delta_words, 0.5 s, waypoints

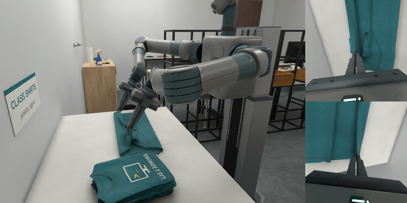R -204 443 1178, -47 87 -12, -84 -49 -22, 5. L -102 405 848, -48 87 -12, 84 49 22, 4. Base. Camera 489, 0 32 95, 100 0 0

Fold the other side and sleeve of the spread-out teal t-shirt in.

R right 11 down 15 away 3 tipnear 2 tipleft 7 close 5 L right 21 down 38 away 6 tipnear 2 tipleft 7 close 3 B500500500
